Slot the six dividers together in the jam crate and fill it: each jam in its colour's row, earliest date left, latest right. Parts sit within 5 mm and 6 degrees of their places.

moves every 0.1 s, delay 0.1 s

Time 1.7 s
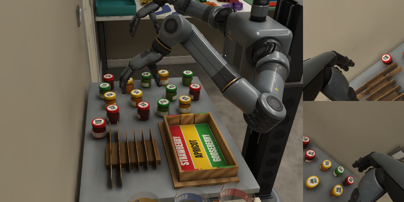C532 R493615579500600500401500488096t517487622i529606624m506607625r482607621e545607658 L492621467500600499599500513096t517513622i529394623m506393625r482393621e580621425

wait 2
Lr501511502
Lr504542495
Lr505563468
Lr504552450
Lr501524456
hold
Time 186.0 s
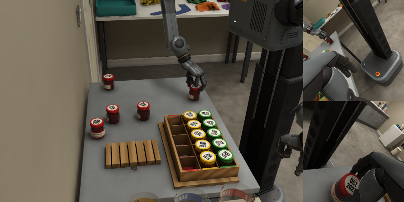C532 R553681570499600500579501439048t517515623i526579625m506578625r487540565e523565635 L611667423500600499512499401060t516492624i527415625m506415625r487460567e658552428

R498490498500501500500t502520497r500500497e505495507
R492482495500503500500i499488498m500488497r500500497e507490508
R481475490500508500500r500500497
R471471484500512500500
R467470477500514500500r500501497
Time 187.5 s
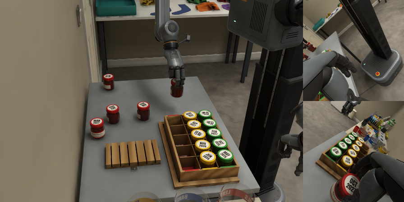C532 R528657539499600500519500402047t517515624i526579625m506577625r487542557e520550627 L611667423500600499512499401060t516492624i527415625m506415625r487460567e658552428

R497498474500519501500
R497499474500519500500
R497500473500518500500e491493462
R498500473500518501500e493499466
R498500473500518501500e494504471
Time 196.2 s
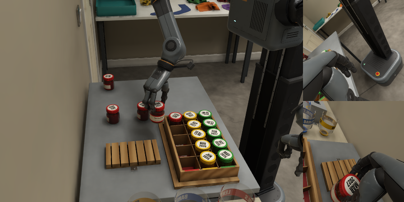C532 R508656489498600499433498426047t516513624i526577625m506577624r487542557e509559584 L611667423500600499512499401060t516492624i527415625m506415625r487460567e658552428

R543500496500494500500e501502489
R533500497500495500500
R522500498500497499500
R511500499
hold
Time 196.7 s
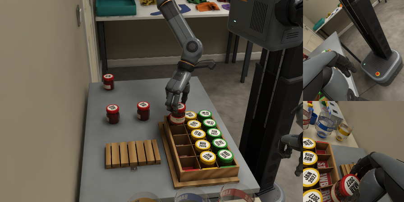C532 R525656488498600499439498421047t516513624i526577625m506577624r487542557e509561579 L611667423500600499512499401060t516492624i527415625m506415625r487460567e658552428

hold
hold
hold
hold
R500509500500500499500
R499520499499500498500
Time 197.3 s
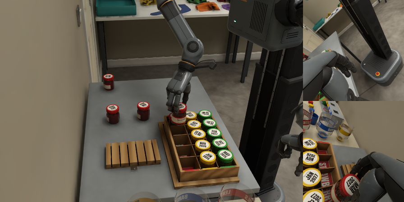C532 R526657487499600499439498421047t516513624i526577625m506577624r487542557e509561579 L611667423500600499512499401060t516492624i527415625m506415625r487460567e658552428

R499529499e501521495
R499531500
R501531500
R501528500
R500521501
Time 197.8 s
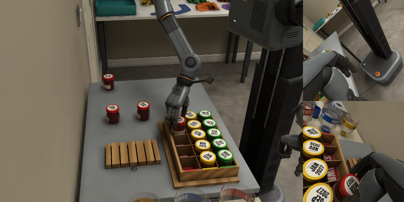C532 R526672487501600498439499421047t516513624i526577625m506577624r487542557e510573577 L611667423500600499512499401060t516492624i527415625m506415625r487460567e658552428

R500514501
R500506500
hold
hold
R500501500t502516498i499492499m500493499r500501499
R500500501t501505500i500497500m500497500r500500499
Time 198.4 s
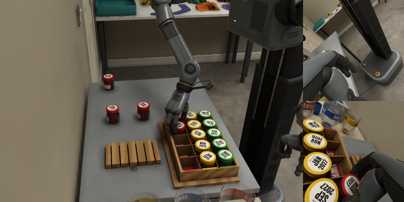C532 R526678487501600498439499421047t516513624i526577625m506576624r487542557e511579576 L611667423500600499512499401060t516492624i527415625m506415625r487460567e658552428

Rt500499500i500501500m500501500r500499500
Ri500501500m500501500r500499501
Rt499499500i500502500m500502500
Rt500498500i500502500m500502500
Rt500495500i501506500m500506500r500500501
Rt500496500r500499505
R499499500t500499500i500503500r500498506
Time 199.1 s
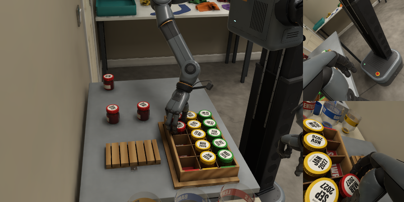C532 R526678487501600498439499421055t517509624i527581625m506580625r487542558e511579576 L611667423500600499512499401060t516492624i527415625m506415625r487460567e658552428

Rr500499506e500497496
Rt500502500r500500504
Rr500500503
hold
hold
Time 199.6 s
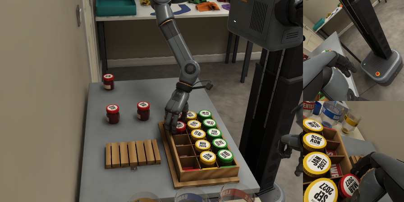C532 R526678487500600498439499421059t517509624i527584625m506584625r487540566e511578576 L611667423500600499512499401060t516492624i527415625m506415625r487460567e658552428

R500492500r500500501
R499484501
R491479505
R481479510t500498500i500502500m500503500
R468485516e496479518
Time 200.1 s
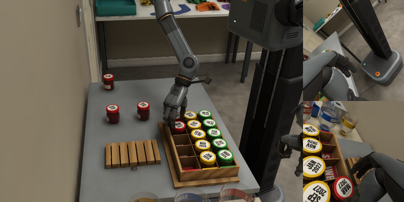C532 R523671488500600498439499421059t517509624i527584625m506584625r487540567e510573578 L611667423500600500512500401060t516492624i527415625m506415625r487460567e658552428

R459493521m500502500 Le500499500
R454498523
R454501524501500500500
R453501524501500501500
R454501523e500493518
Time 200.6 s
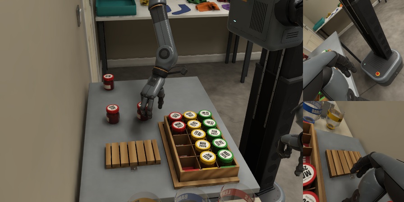C532 R500668500500600499439499421063t517507624i527586625m506587625r487540567e508566591 L611667423500600499512499401060t516492624i527415625m506415625r487460567e658552428

R454501523e501496515
R453501523e501497513
R453502524e501500510
R454502523500500501500e501502508
R456505522e500505504
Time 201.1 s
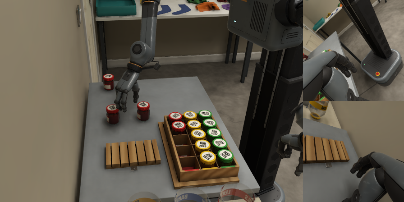C532 R474669513500600500440499420063t517507624i527586625m506587625r487540567e509564599 L611667423500600499512499401060t516492624i527415625m506415625r487460567e658552428

R461508520e499508499
R470507515
R480505510
R490503505
hold
